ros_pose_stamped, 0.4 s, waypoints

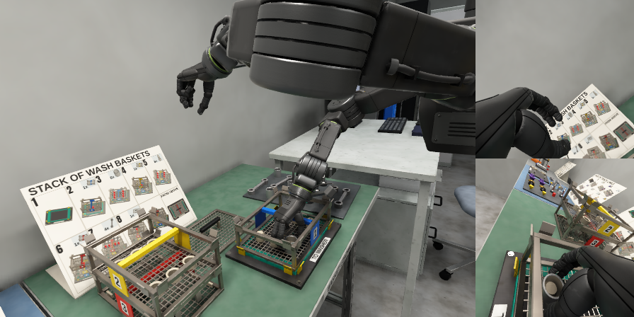R 374 168 57, -15 11 -98, 50 86 2, 41, tips 13 13 105, 20 66 105, 6 66 105, -9 35 51, -19 33 47. L 560 280 429, 37 0 -93, -93 0 -37, 26, tips 13 -20 104, 20 -58 105, 6 -59 105, -9 -34 56, -18 -33 50. Base. Camera 97 729 502, 58 -75 -31, -80 -59 -8
right_pose: {position: {x: 0.3742, y: 0.1684, z: 0.0568}, orientation: {x: -0.259, y: -0.962, z: -0.032, w: 0.087}}
right_gripper: {position: 0.0406}
right_thumb: {thumb_x: 0.0128, thumb_y: 0.0130, thumb_z: 0.1046}
right_index: {index_x: 0.0203, index_y: 0.0660, index_z: 0.1055}
right_middle: {middle_x: 0.0056, middle_y: 0.0663, middle_z: 0.1054}
right_ring: {ring_x: -0.0088, ring_y: 0.0346, ring_z: 0.0513}
right_little: {little_x: -0.0186, little_y: 0.0333, little_z: 0.0465}
left_pose: {position: {x: 0.5599, y: 0.2803, z: 0.4289}, orientation: {x: -0.693, y: 0.695, z: -0.134, w: 0.135}}
left_gripper: {position: 0.0258}
left_thumb: {thumb_x: 0.0128, thumb_y: -0.0201, thumb_z: 0.1042}
left_index: {index_x: 0.0202, index_y: -0.0583, index_z: 0.1053}
left_middle: {middle_x: 0.0057, middle_y: -0.0589, middle_z: 0.1052}
left_ring: {ring_x: -0.0087, ring_y: -0.0341, ring_z: 0.0562}
left_little: {little_x: -0.0176, little_y: -0.0325, little_z: 0.0502}
base: {forward: 0.0000, left: 0.0000, turn_left: 0.000}

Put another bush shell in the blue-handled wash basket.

right_pose: {position: {x: 0.3766, y: 0.1641, z: 0.1073}, orientation: {x: -0.255, y: -0.963, z: -0.029, w: 0.084}}
right_gripper: {position: 0.0409}
right_thumb: {thumb_x: 0.0129, thumb_y: 0.0127, thumb_z: 0.1046}
right_index: {index_x: 0.0203, index_y: 0.0664, index_z: 0.1054}
right_middle: {middle_x: 0.0055, middle_y: 0.0668, middle_z: 0.1054}
right_ring: {ring_x: -0.0088, ring_y: 0.0344, ring_z: 0.0541}
right_little: {little_x: -0.0176, little_y: 0.0333, little_z: 0.0475}
left_pose: {position: {x: 0.5599, y: 0.2804, z: 0.4289}, orientation: {x: -0.693, y: 0.696, z: -0.134, w: 0.135}}
left_thumb: {thumb_x: 0.0126, thumb_y: -0.0199, thumb_z: 0.1042}
left_index: {index_x: 0.0202, index_y: -0.0582, index_z: 0.1054}
left_middle: {middle_x: 0.0051, middle_y: -0.0584, middle_z: 0.1051}
left_ring: {ring_x: -0.0088, ring_y: -0.0342, ring_z: 0.0566}
left_little: {little_x: -0.0176, little_y: -0.0328, little_z: 0.0498}
base: {forward: 0.0001, left: 0.0000, turn_left: 0.000}
